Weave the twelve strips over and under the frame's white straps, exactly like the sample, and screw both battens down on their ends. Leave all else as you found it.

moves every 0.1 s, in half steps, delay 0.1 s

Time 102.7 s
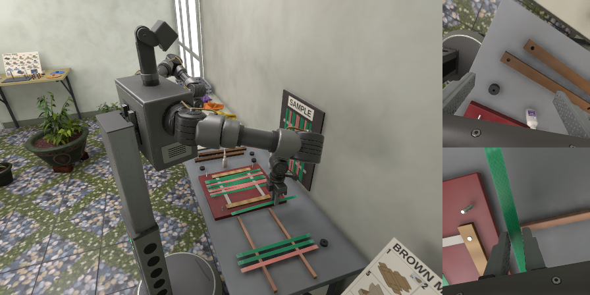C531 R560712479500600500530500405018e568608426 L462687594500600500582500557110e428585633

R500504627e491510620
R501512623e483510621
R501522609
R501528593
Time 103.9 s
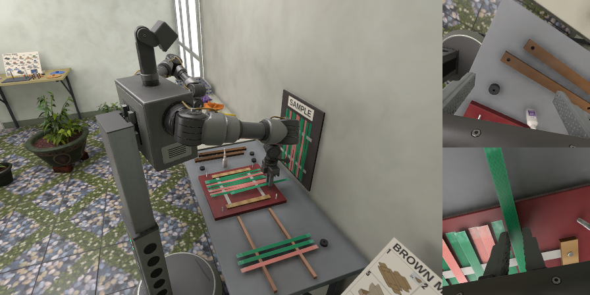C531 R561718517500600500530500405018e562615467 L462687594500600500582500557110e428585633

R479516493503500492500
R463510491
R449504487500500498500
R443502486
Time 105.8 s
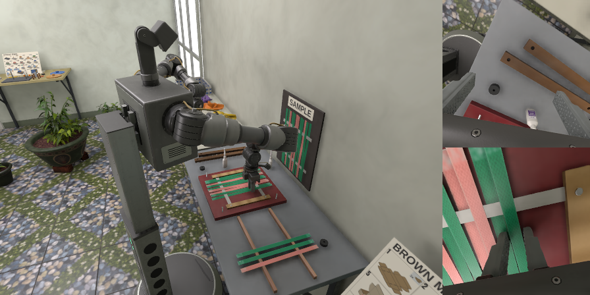C531 R536723511503600501530500405021e560622465 L462687594500600500582500557110e428585633

hold
R501488496e504486503
R502476488
R503468466
R503470438
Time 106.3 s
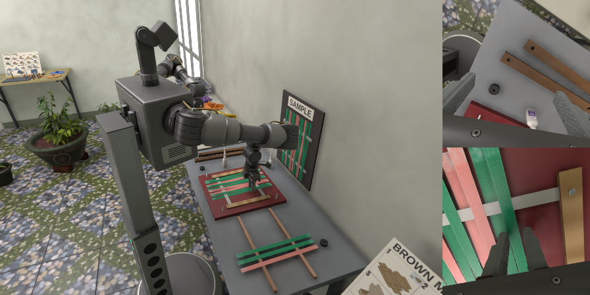C531 R537720510503600501531500405021e561619465 L462687595500600500582500557110e428585633

R507480408
R509492384498500502500
R511500370
R509504366
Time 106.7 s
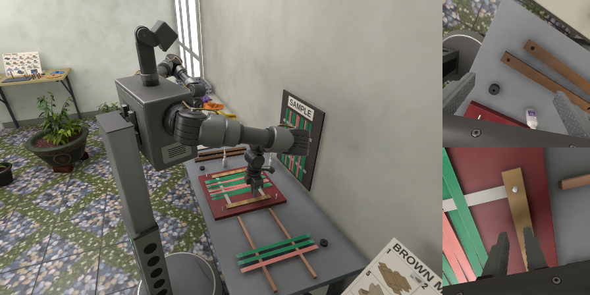C531 R538716490503600501530500405021e566616449 L462687594500600500582500557110e428585633

R509506364500500502500e504488361
R509504364
R509504366
R509506364
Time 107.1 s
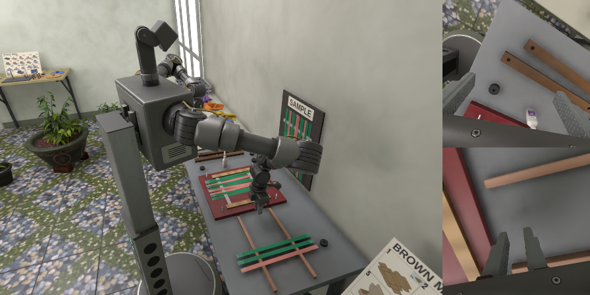C531 R540717462502600501530500405021e566614421 L462687594500600500582500557110e428585633

R509506364500500502500
R511504366
R509504364498500502500
R509504368
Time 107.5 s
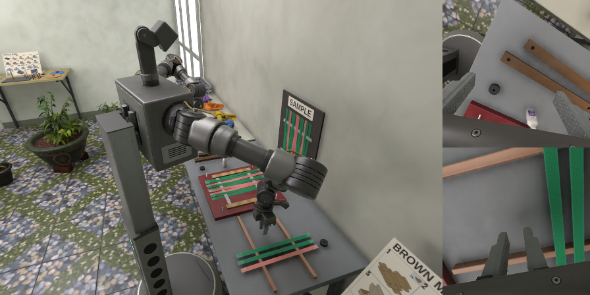C531 R542718434501600501530500405021e557610390 L462687594500600500582500557110e428585633

R508508376
R508508390
R506508416500498502500
R503506448
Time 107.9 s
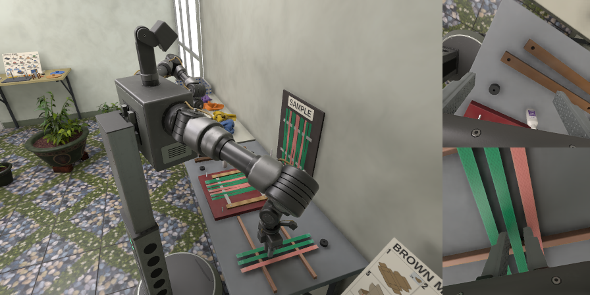C531 R543719410501600500530500405021e543604369 L462687594500600500582500557110e428585633

R503504478500500500500
R503502494
hold
hold
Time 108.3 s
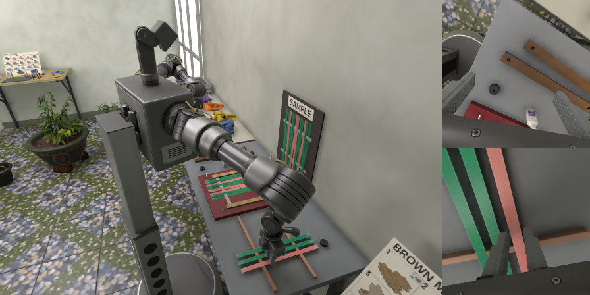C531 R544720405500600500531500405021e539602365 L462687594500600500582500557110e428585633

R498508500
R498518500
R500522502
R502520502
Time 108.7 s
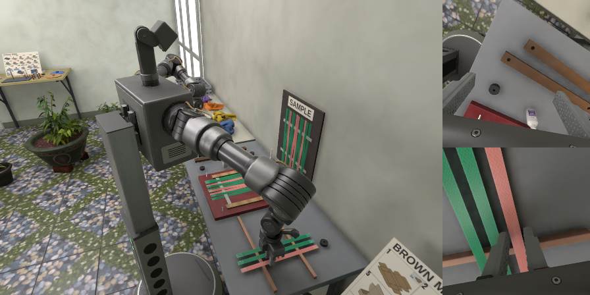C531 R543723405500600500531500405021e540603366 L462687594500600500582500557110e428585633

R500512502
hold
R498500500
R498500498500500500497
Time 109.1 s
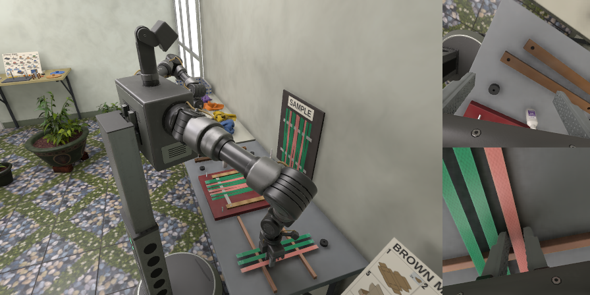C531 R543725406500600500531500405021e541605368 L462687594500600500582500557110e428585633

R500500498500500500496
hold
hold
hold
hold
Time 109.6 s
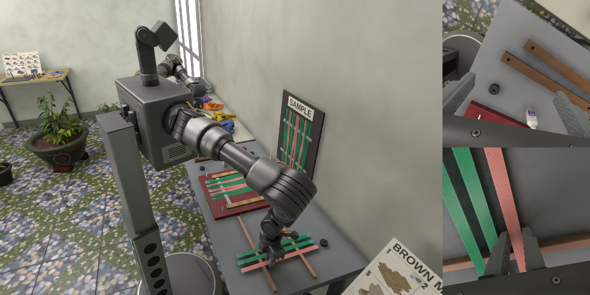C531 R543725405500600500531500405018e541605368 L462687594500600500582500557110e428585633

R498488502
R495474505
R487464522
R474462543
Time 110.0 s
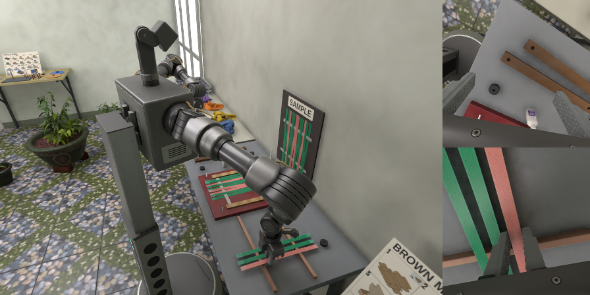C531 R543722406500600500531500405018e540603367 L462687594500600500582500557110e428585633

R458464571
R442468593
R434478608
R431488613e580552621
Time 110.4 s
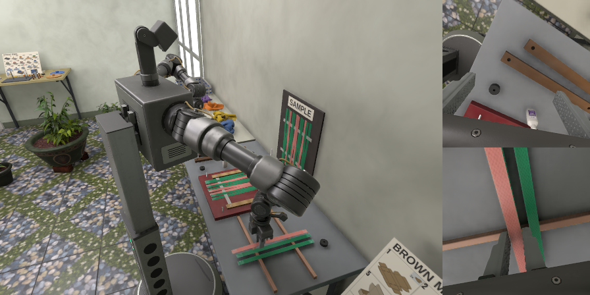C531 R533714421501600500531500405018e544605371 L462687594500600500582500557110e428585633

R429494615e584558658
R429494615e578558691
R427494615500502502500e558556718
R427494615e532548741
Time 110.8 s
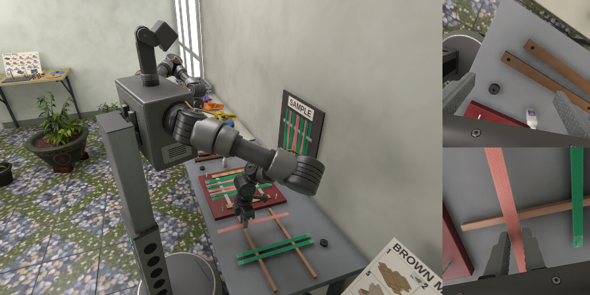C531 R517713448500600500531500405018e563619413 L462687594500600500582500557110e428585633

R425494613e503536749
R427496615
R427500613e452506719
R430506607e438492693
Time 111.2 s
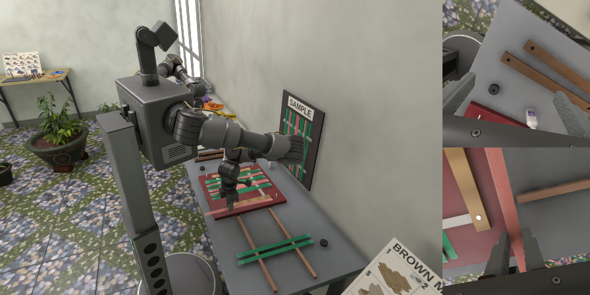C531 R504712469500600500531500405018e563624450 L462687595500600500582500557110e428585633

R438518594e437500643
R448528579
R464528553
R477522533
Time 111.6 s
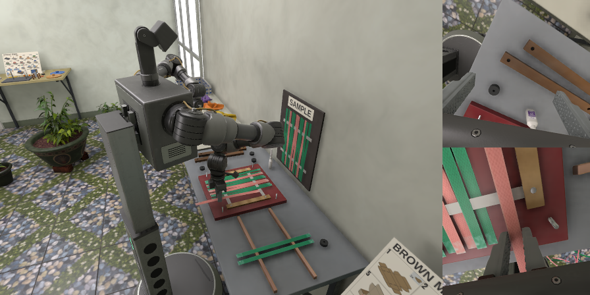C531 R493716488500600500530500405018e551625481 L462687595500600500582500557110e428585633

R490512515
hold
hold
hold
hold
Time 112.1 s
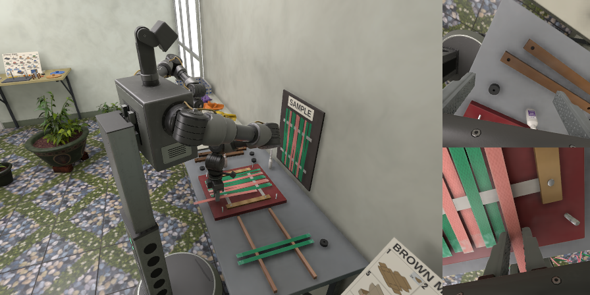C531 R491718490500600500530500405018e548628484 L462687594500600500582500557110e428585633

R502508498499500504500
R508516499497500506500
R523516505497500506500
R538508514499500506500
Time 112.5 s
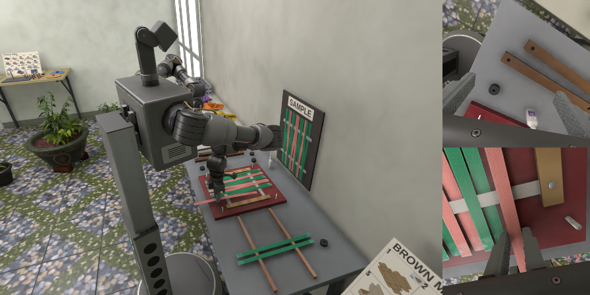C531 R492721490497600499530499405018e549629481 L462687594500600500582500557110e428585633

R549504521
R555500522
R555500524
R557500522
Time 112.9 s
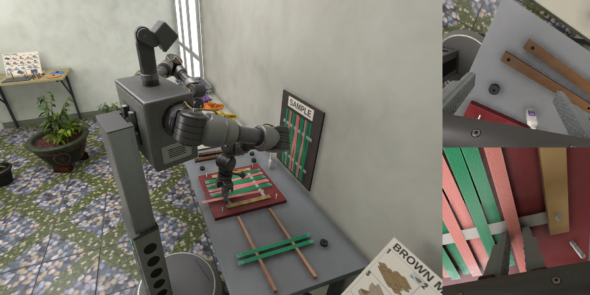C531 R502721494495600498530500405018e555626473 L462687594500600500582500557110e428585633

R551502522
R544502518500500498500
R533504513501500496500e504488499
R521506509
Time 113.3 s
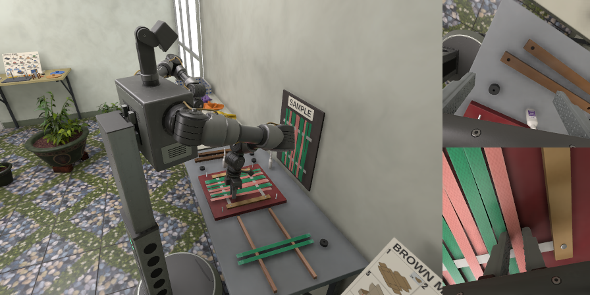C531 R513722499496600499530500405018e559622469 L462687594500600500582500557110e428585633

R509504505
R502502500500500498503
hold
hold
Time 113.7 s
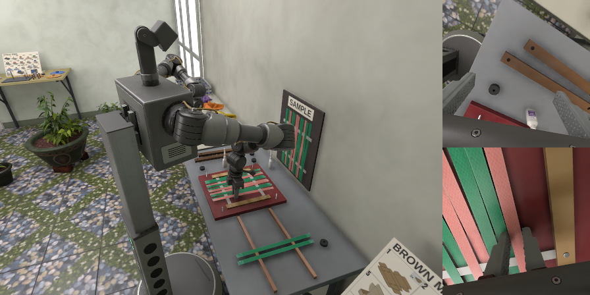C531 R514723499497600499530500405018e559622469 L462687594500600500582500557110e428585633

hold
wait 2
R500488498
R505478491
R518472474
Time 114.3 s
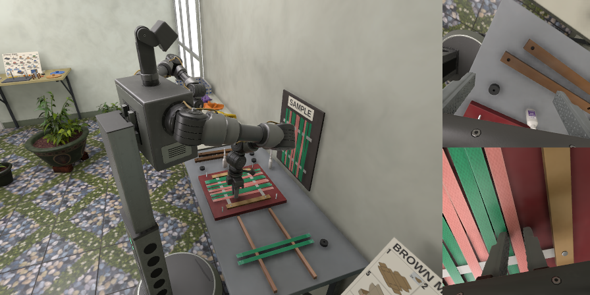C531 R514721499498600499530500405021e559621469 L462687594500600500582500557110e428585633

R533472454
R550480430
R561492412e534478390
R571500401e531476369
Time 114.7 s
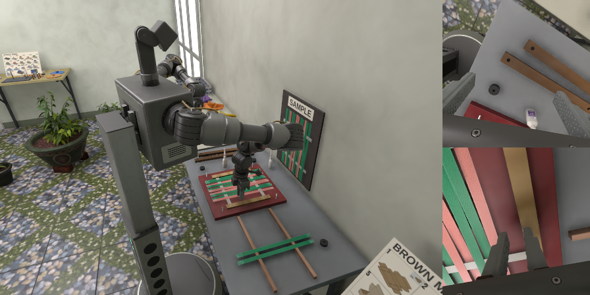C531 R522716488498600499530500405021e564616459 L462687595500600500582500557110e428585633

R574504395502500498500e520474363
R574506395e507482350
R571506397e490496345
R574504395
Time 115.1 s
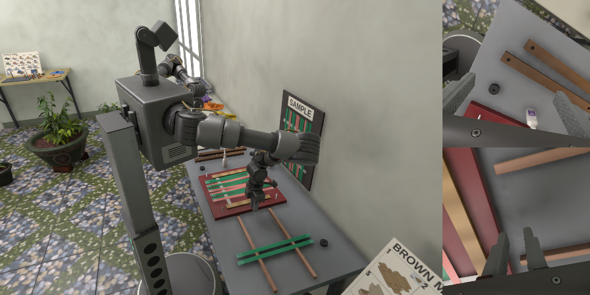C531 R537717467498600500530500405021e568612430 L462687594500600500582500557110e428585633

R574506393500502498500
R576506396
R571506399500500498500
R566506404
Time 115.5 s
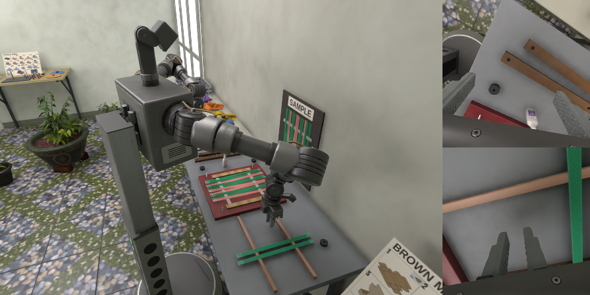C531 R552718445499600500529501404021e562609402 L462687594500600500582500557110e428585633

R559510415
R543510439
R528506462
R513502482
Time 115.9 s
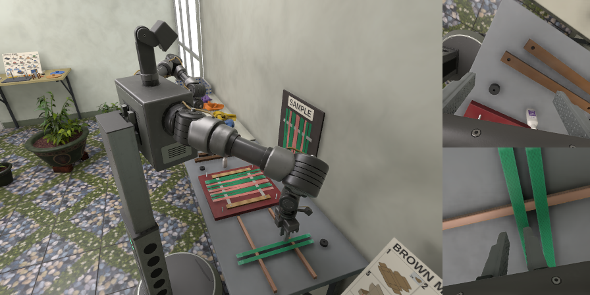C531 R563720429499600500530501405021e556606387 L462687594500600500582500557110e428585633

hold
R500500502
hold
hold
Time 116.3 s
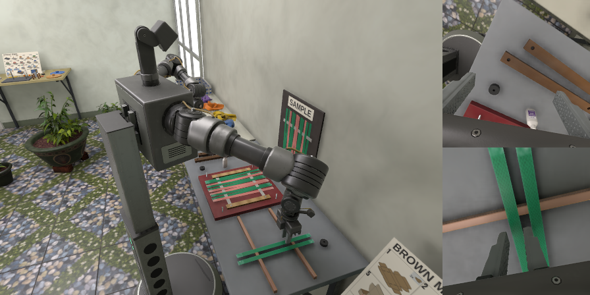C531 R563720428499600500530500404021e555606386 L462687594500600500582500557110e428585633

hold
R500510500
R500518500500500498500
R500522500
R500520502
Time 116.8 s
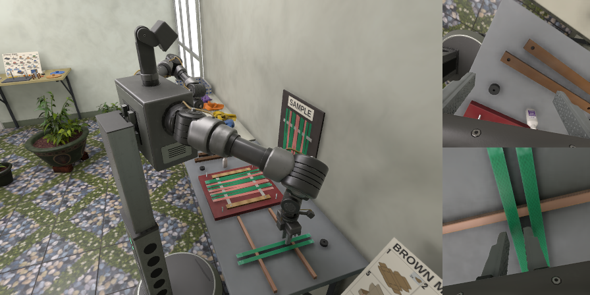C531 R564722428500600500530500405021e556607387 L462687594500600500582500557110e428585633

R500514500
hold
hold
R498500500500500500497
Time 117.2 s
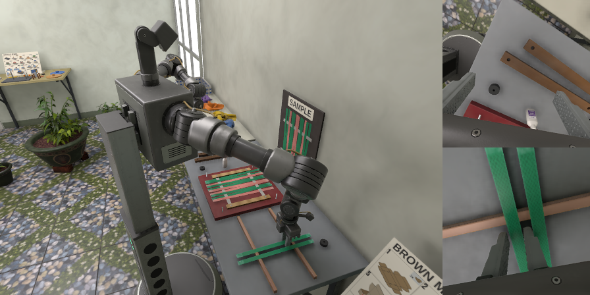C531 R564725428500600500530500404021e556609388 L462687594500600500582500557110e428585633

R500500500500500500496
hold
hold
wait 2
R498488502
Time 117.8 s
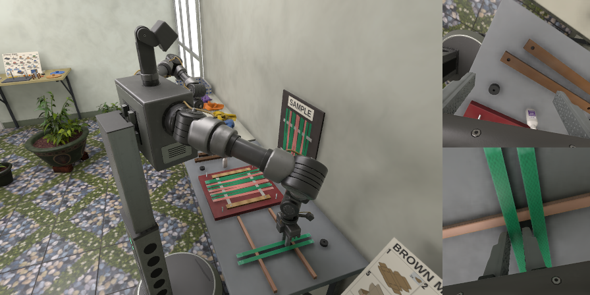C531 R564725428500600500530500404018e556609388 L462687594500600500582500557110e428585633

R499476506
R501464524
R500462544
R499462577
